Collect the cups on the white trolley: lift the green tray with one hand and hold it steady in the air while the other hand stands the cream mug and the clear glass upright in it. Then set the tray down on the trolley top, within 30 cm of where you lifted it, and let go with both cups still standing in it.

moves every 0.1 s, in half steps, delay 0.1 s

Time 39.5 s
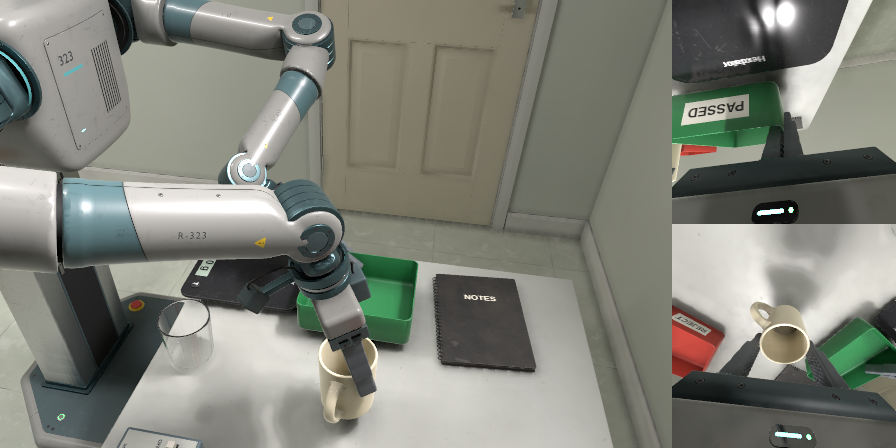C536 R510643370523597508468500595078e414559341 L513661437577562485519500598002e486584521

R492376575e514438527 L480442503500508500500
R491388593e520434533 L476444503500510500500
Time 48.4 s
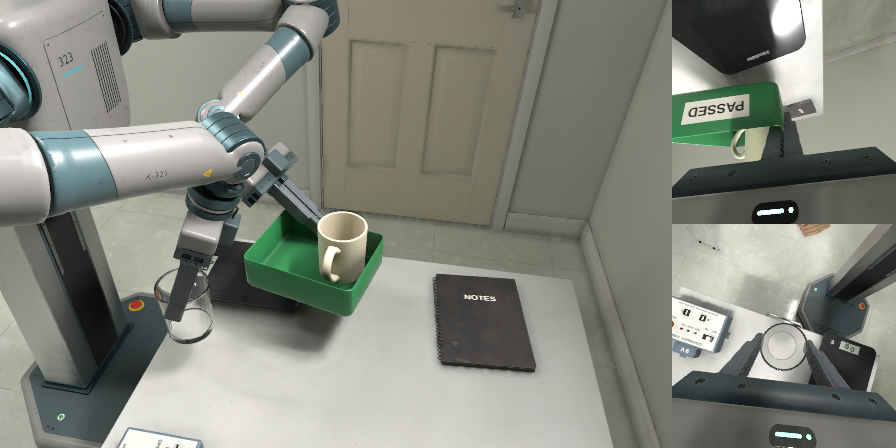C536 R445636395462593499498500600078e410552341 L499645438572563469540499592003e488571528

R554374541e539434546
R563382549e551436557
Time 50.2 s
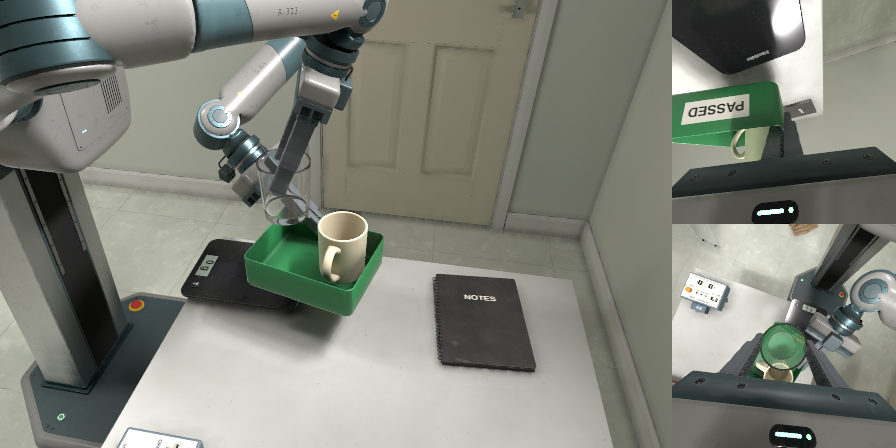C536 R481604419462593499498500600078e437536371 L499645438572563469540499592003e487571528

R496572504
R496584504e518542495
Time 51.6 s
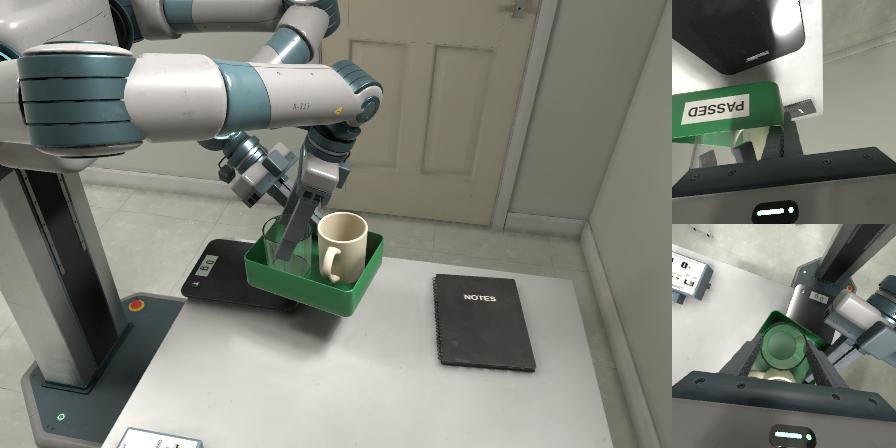C536 R481634420462593499498500600078e442551368 L499645438572562470540499592003e487571528

hold
hold
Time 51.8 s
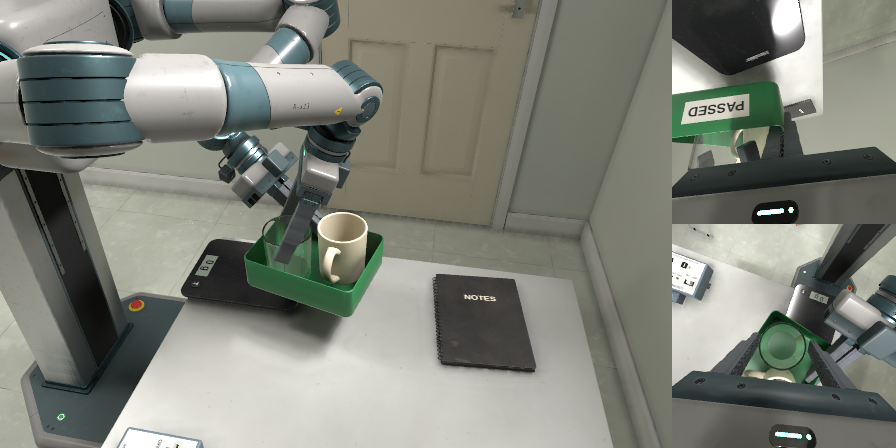C536 R481634420462593499498500600096e442551368 L499645438572563470540499592003e487571528

hold
R498494504
R500484502
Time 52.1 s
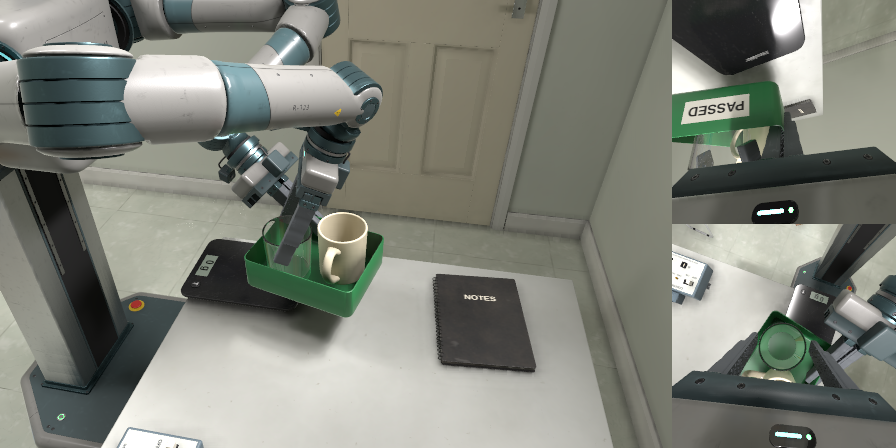C536 R481634420462592499498500600096e442551368 L499645438572563470540499592003e487571528

R502466502
R508438502e499472512
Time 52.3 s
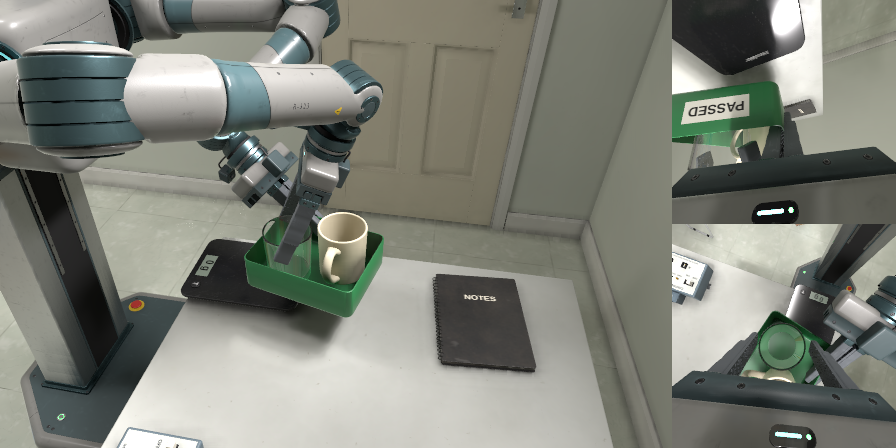C536 R481633420462592499498500600096e442550368 L499645438572563470540499592003e487571528

R512410501500500500503e497458518
R518388501
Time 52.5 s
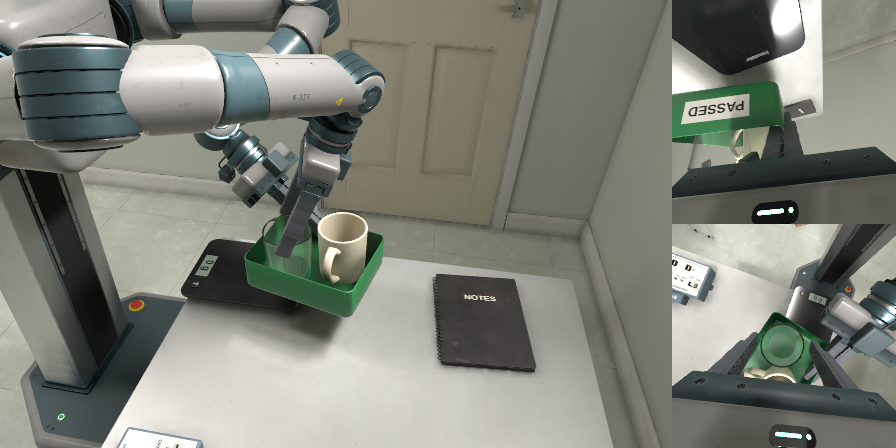C536 R482627419462593499498500600099e442547369 L499645438572562470540499592003e487571528

R522374503500500500505
R526370503
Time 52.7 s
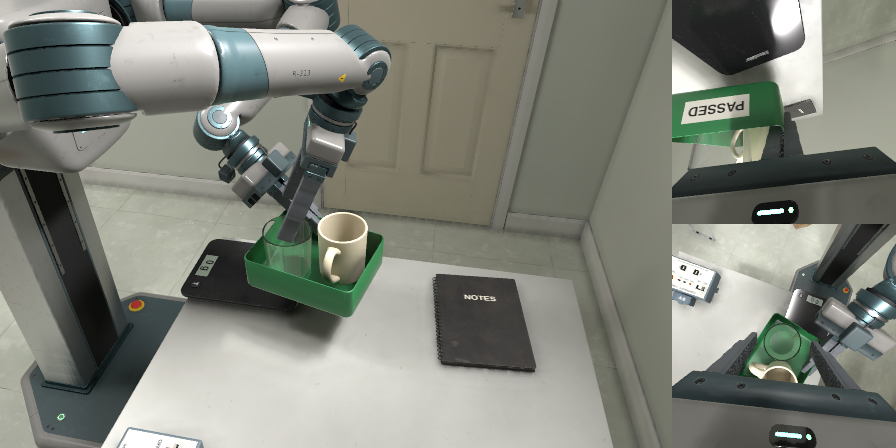C536 R484618419462593500498499600104e441543370 L499645438572562470540499592003e487571528

R530372502498500500508e506452544
R532380502e509454548
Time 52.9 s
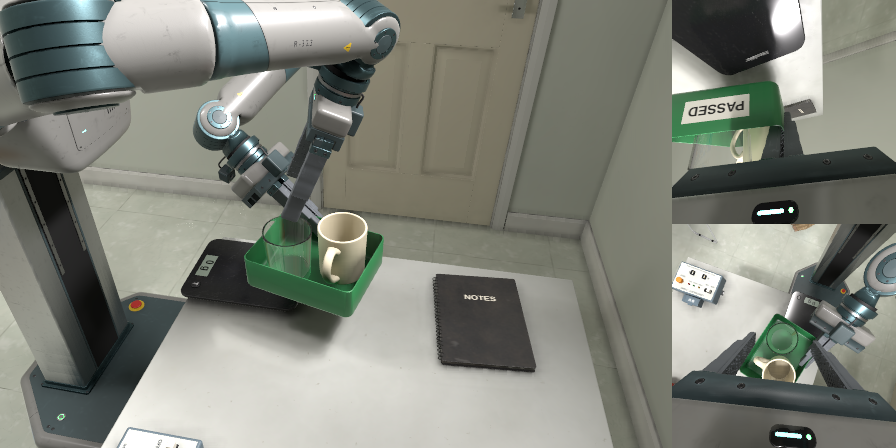C536 R486607419462593500498499600112e441539373 L499645438572562470540499592003e487571528

R530394504498500500503e513460549
R524418505
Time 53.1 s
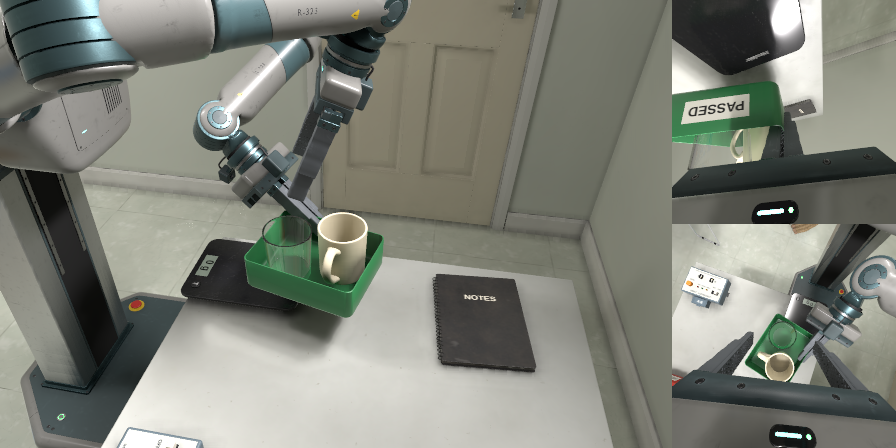C536 R489599419462593499498500600115e441535376 L499645438572563470540499592003e487571528

R516442503
R508468502
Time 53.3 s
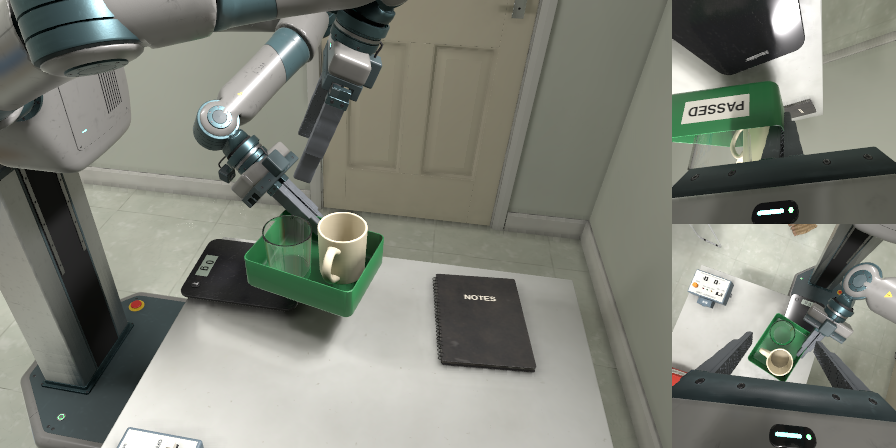C536 R491593420462593499498500600115e442533379 L499645438572562470540499592003e487571528

hold
hold
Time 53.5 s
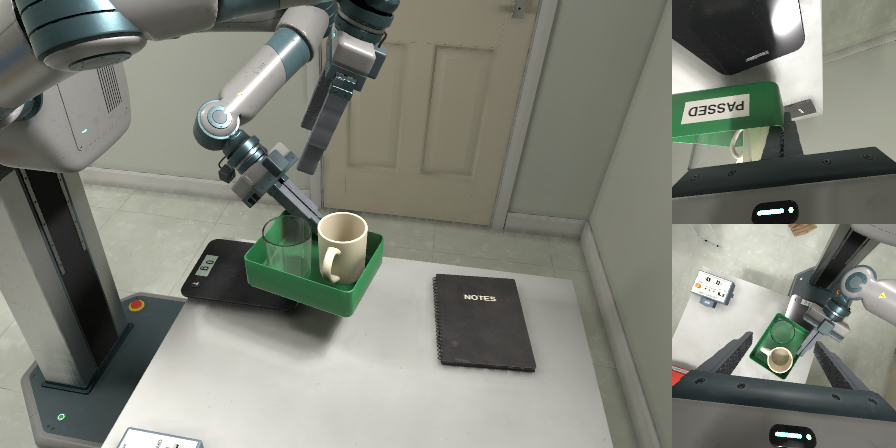C536 R492592419462593499498500600115e442533380 L499645438572563470540499592003e487571527

hold
L506496502496498498500
L516498501496492498500
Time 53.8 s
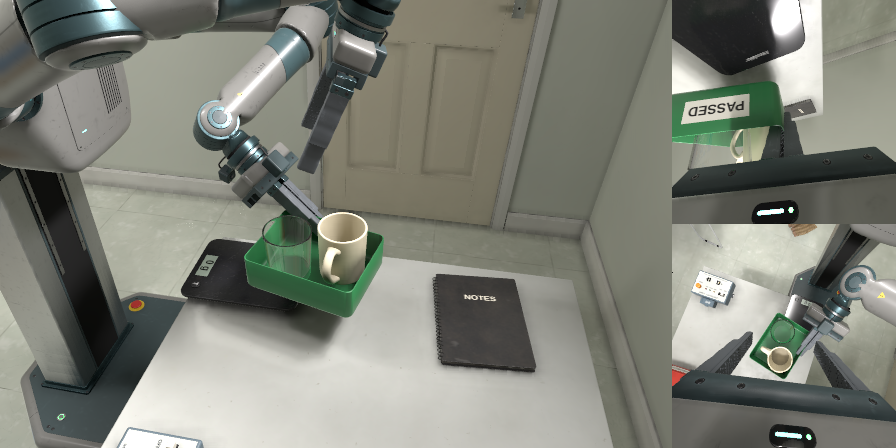C536 R492591419462593499498500600115e442533380 L499645438572562470540499592003e487571527

L538506500496484498500
L556518499496476500500e499526486
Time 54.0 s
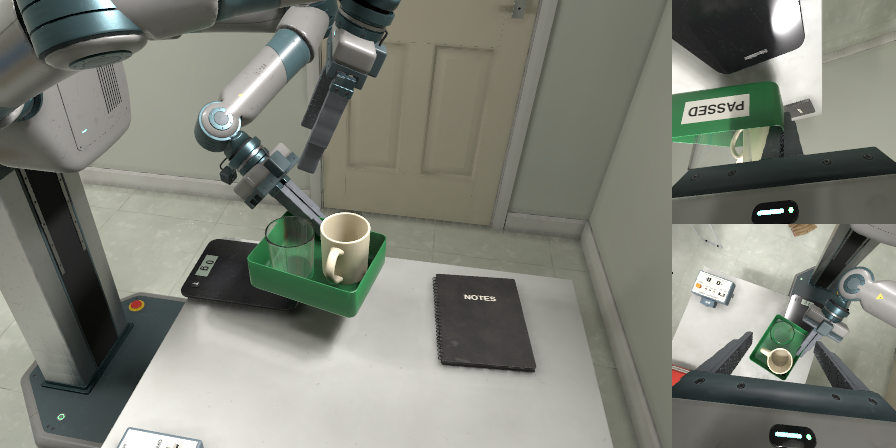C536 R492591419462593499498500600115e442533380 L501646438573562472537498593003e487572527

L568540498496472500500e499542482
L568560500496472498500e497558474
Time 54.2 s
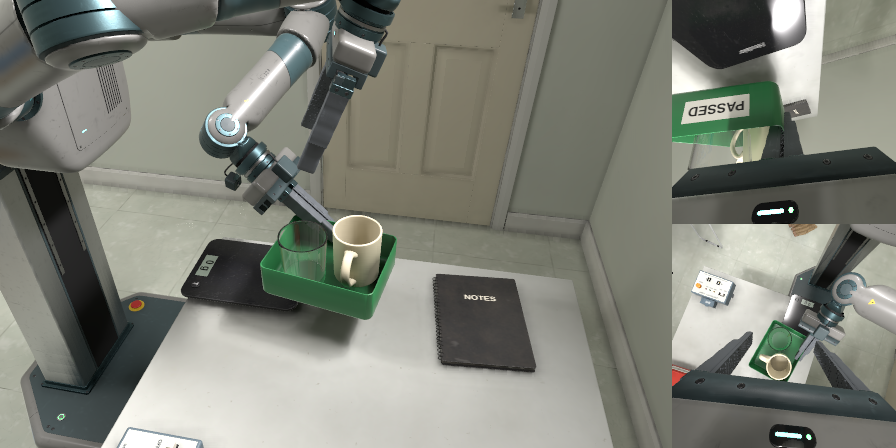C536 R492591419462593499498500600115e442532380 L507648437575562478529499596003e487574525

L554576501496478498500e495570474
L538580500496484498500e495568480
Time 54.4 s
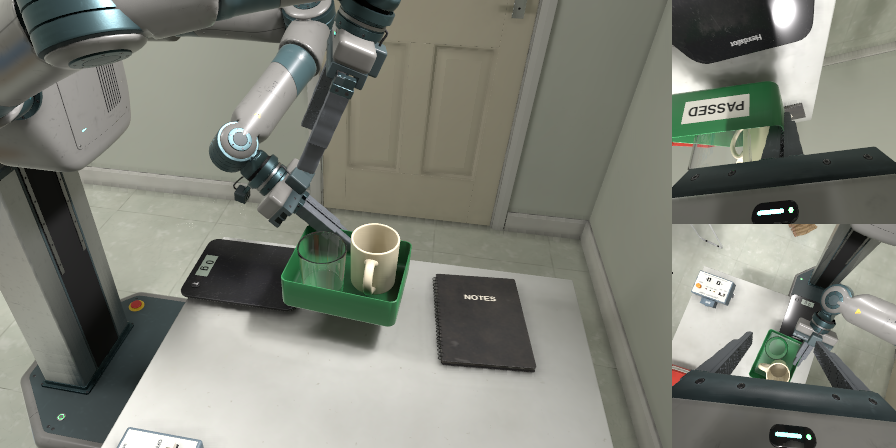C536 R492592419462592499498500600115e442532380 L512654437576562484522498598003e487580522

L522572501e495558486
L508558502
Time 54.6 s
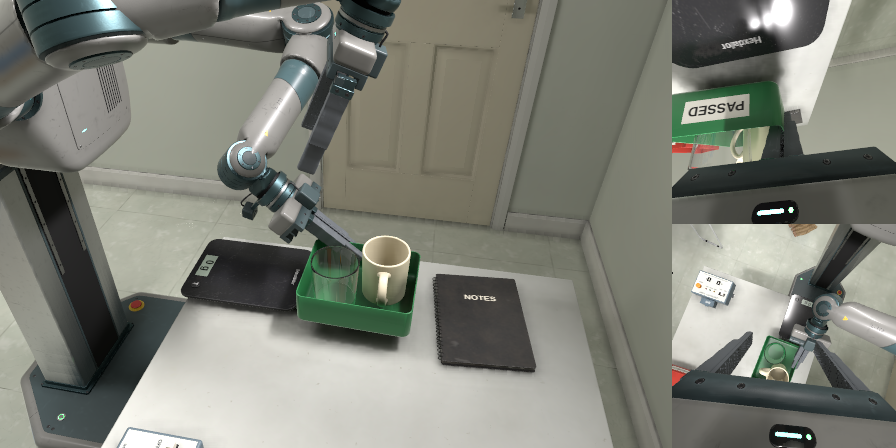C536 R492592419462593499498500600115e442533380 L515661437577562487518498598003e486584520

R496496504 L502542502
L498526502
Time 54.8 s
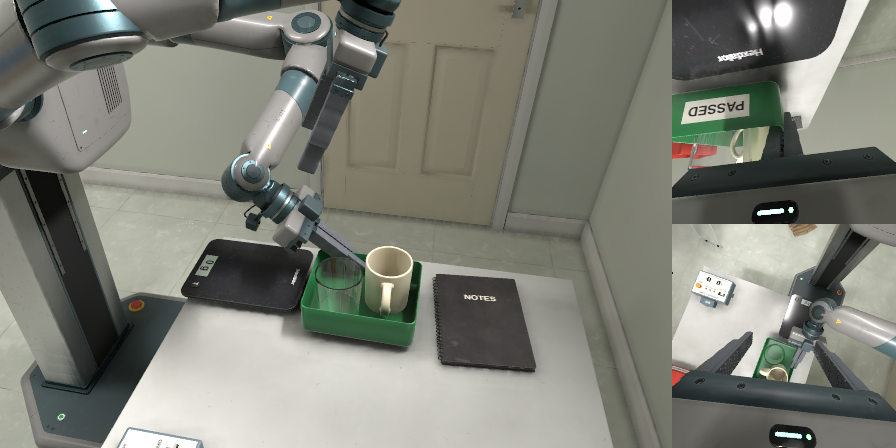C536 R492591419462593499498500600115e442533380 L515665437577562487518498598003e486587520

L498514502
hold
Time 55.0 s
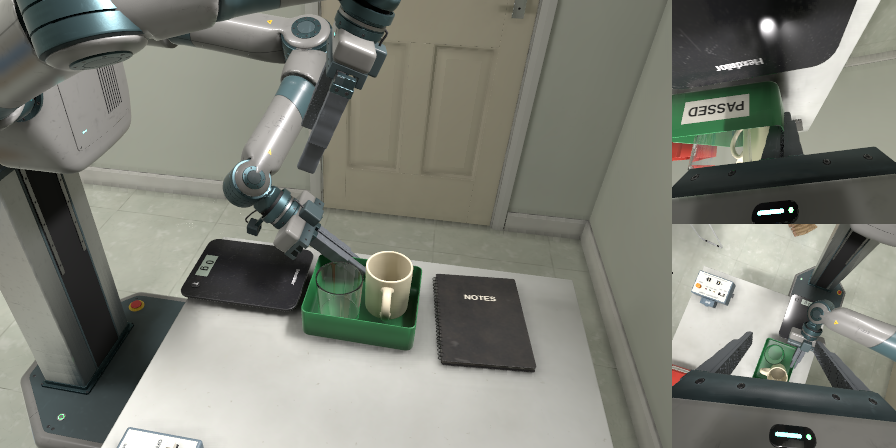C536 R492591420462593499498500600115e442533380 L515667437577562486518500598003e486589520

L498500502498500500500
hold
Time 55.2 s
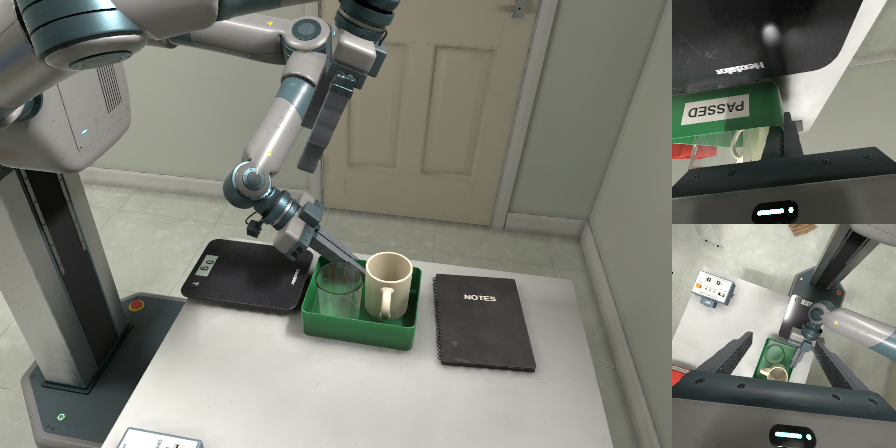C536 R492591420462593499498500600115e442533380 L515667437577562485518500598003e486589520

hold
L498500502500500500511
hold
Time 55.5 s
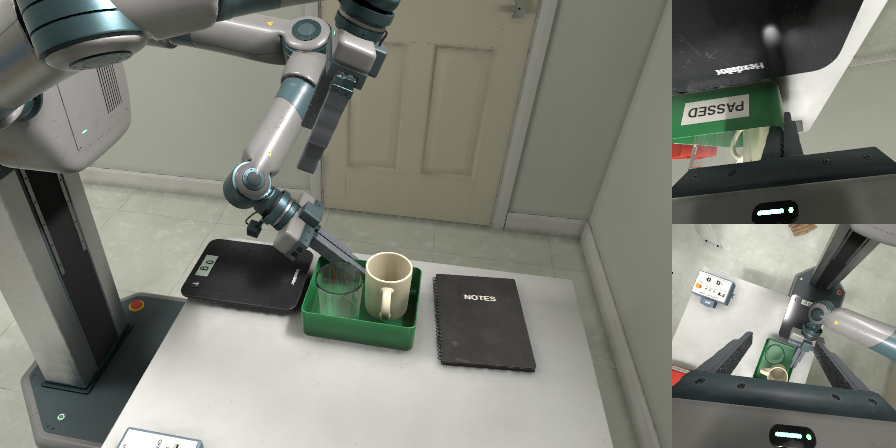C536 R492591419462593499498500600115e442533380 L515667437577562485518500598010e486589520

hold
hold
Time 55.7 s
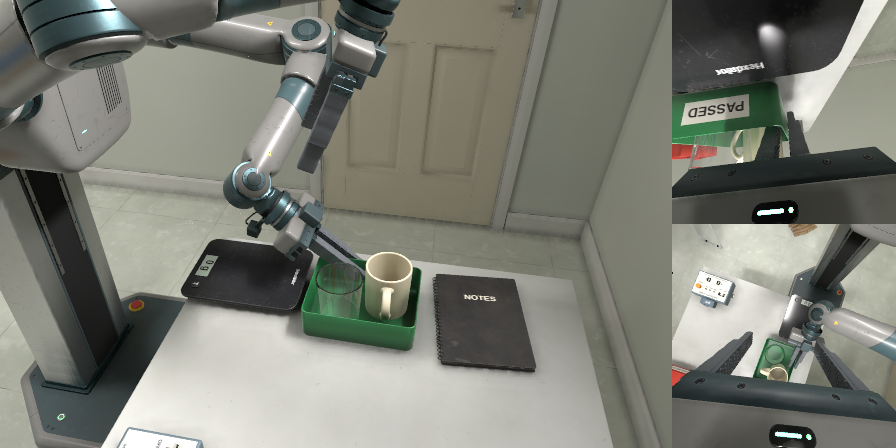C536 R492591419462593499498500600115e442533380 L515668437577562485518500598014e486590520

L492492504
L482478505
L462454508500500500504e502472500
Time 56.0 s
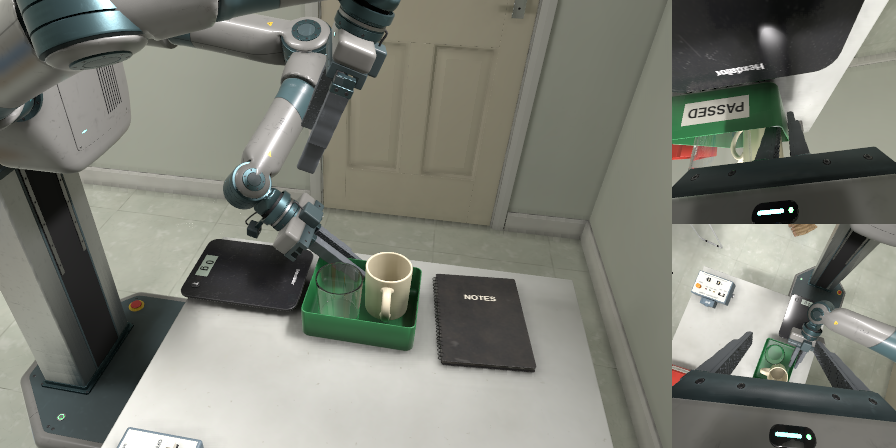C536 R492592419462593499498500600115e442533380 L515667437577562485518500598014e486589520

Re504508504 L441424513e502454496
Re506508502 L421402514500500500511e500438494
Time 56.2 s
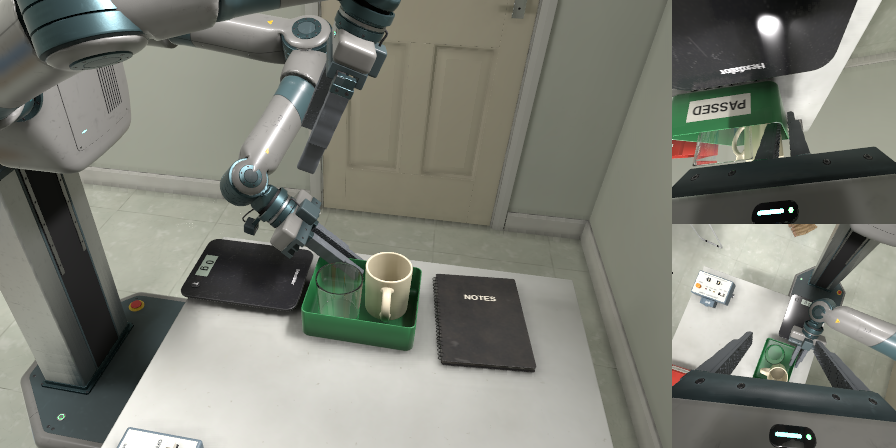C536 R492592420462593499498500600115e442533380 L512664438577562485519500598017e486586520

L411386519e498434494
Re506498506 L409384519500498500521e495432490
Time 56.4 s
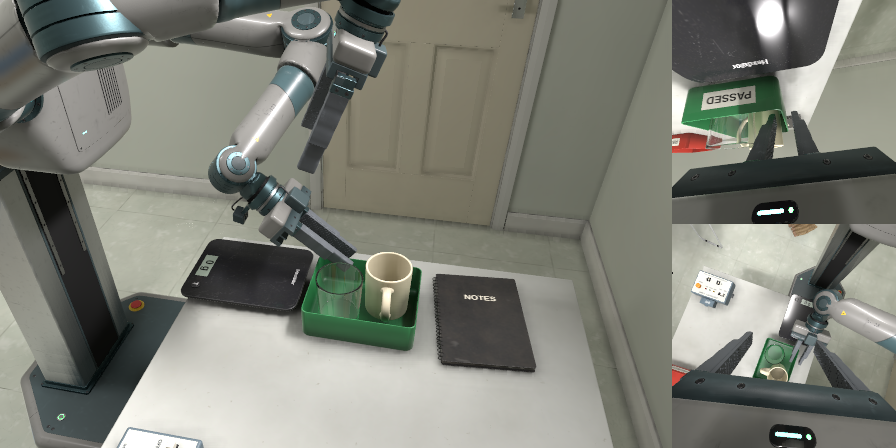C536 R492591420462593499498500600115e442533380 L506656439577562485519500598029e486581520

L415386519e493434488
L429400516500498500510e491440486
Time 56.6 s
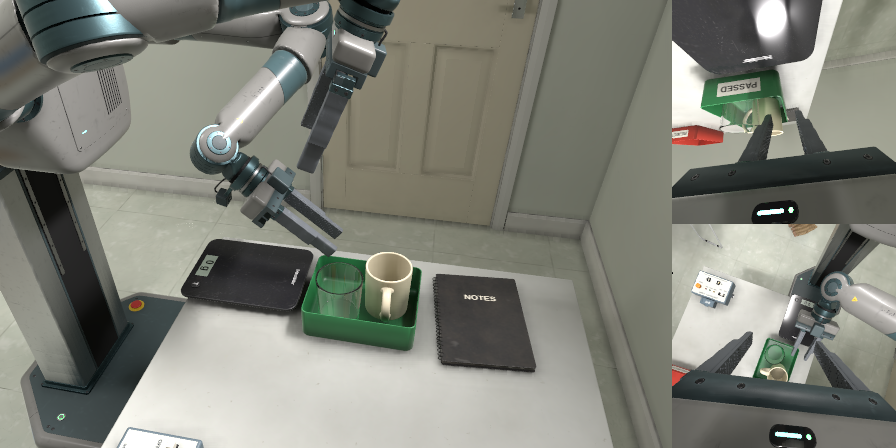C536 R492592419462592499498500600115e442533380 L499647440577562485519501598050e486575519

L447422511e491444488
L464450508e491450490
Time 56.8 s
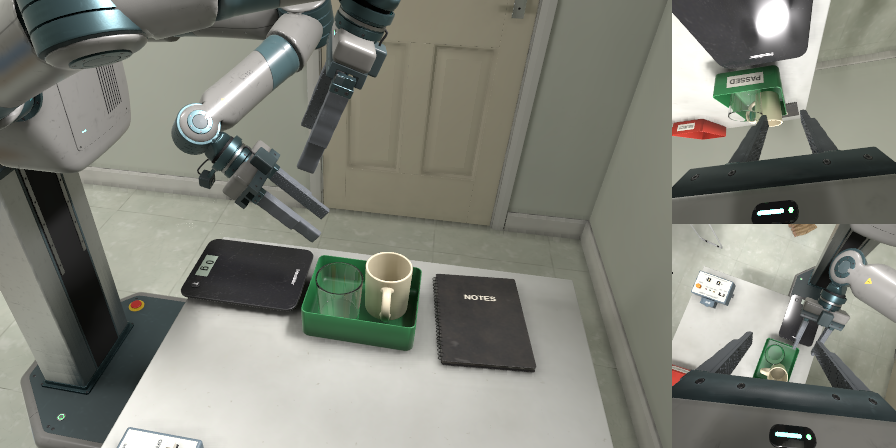C536 R492591419462592499498500600115e442532380 L493639441577562485518501598060e485571518

Le494468492
hold
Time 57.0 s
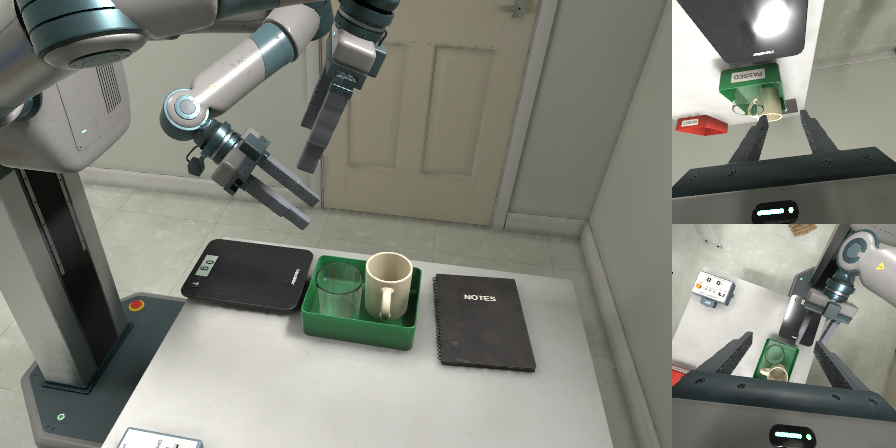C536 R492591420462593499498500600115e442532380 L490635442577562485518501598060e484567517

hold
L498496502
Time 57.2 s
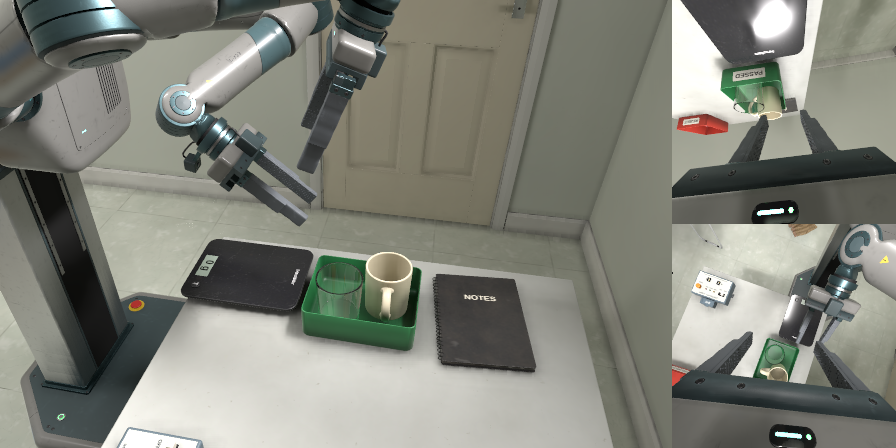C536 R492591419462593499498500600115e442532380 L490635442577562486518500598060e484566517

hold
hold
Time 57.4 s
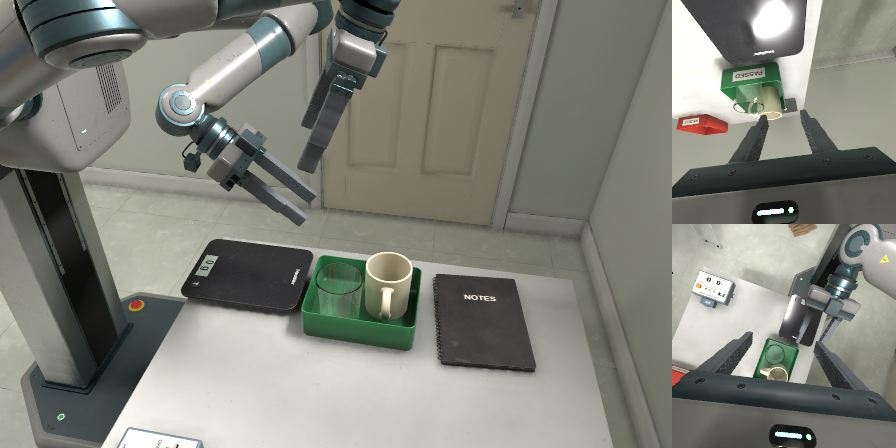C536 R492592420462593499498500600115e442532380 L490634442577562486518500598060e484566517

L498498502
hold
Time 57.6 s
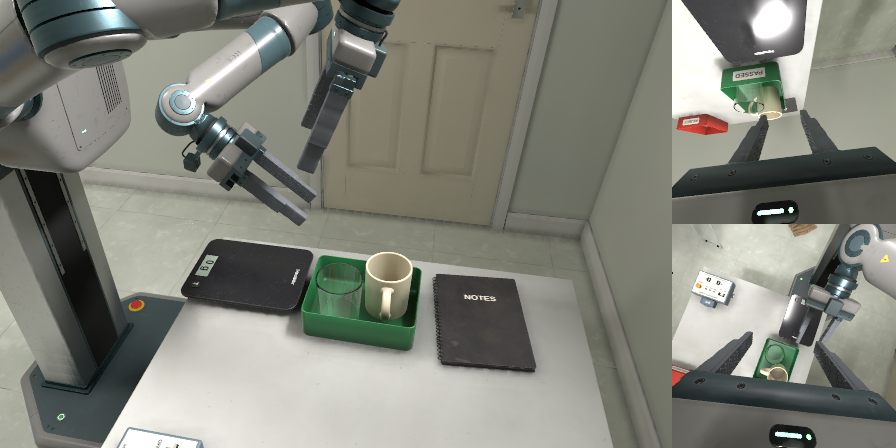C536 R492591420462593499498500600115e442532380 L490634442577562486518500598060e484566517

hold
hold
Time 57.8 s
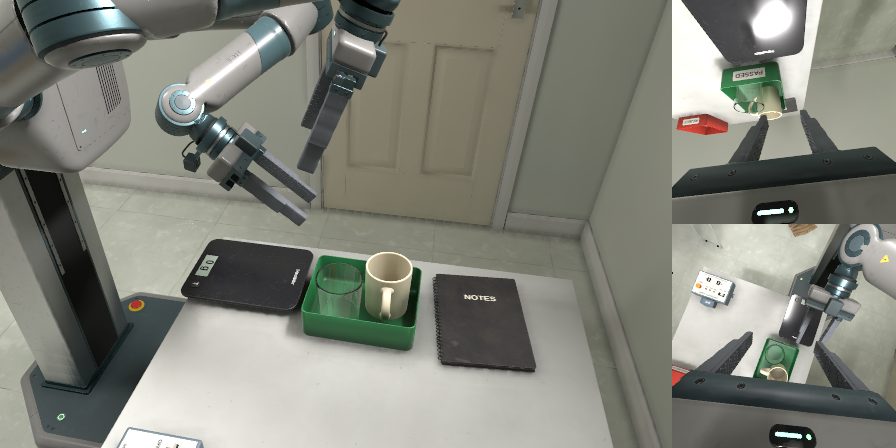C536 R492591419462593499498500600115e442532380 L490634442577562486518500598060e484566517

hold
hold
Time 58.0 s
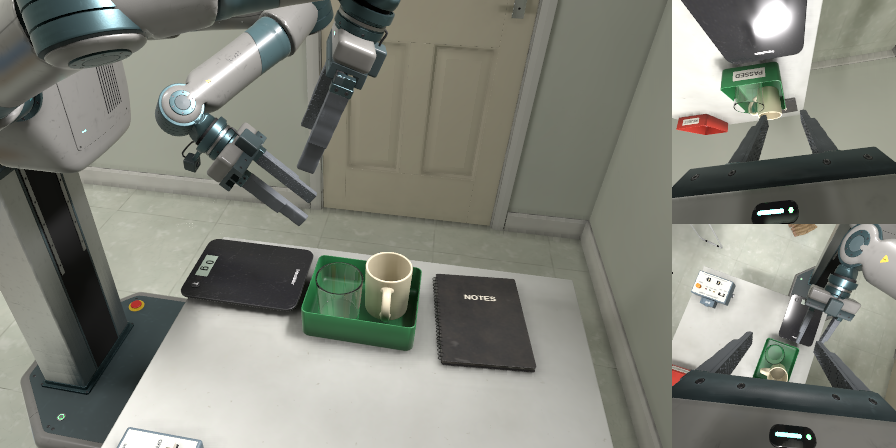C536 R492591419462593499498500600115e442532380 L490634442577562486518500598060e484566517

hold
hold
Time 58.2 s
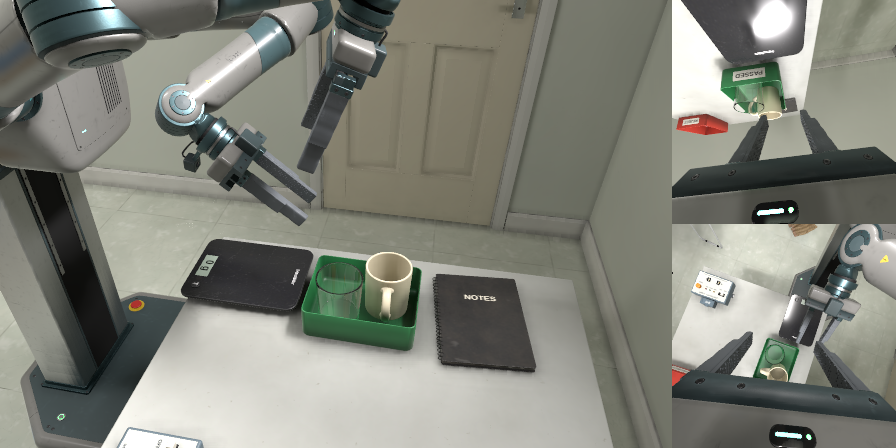C536 R492591419462593499498500600115e442532380 L490634442577562486518500598060e484566517

done
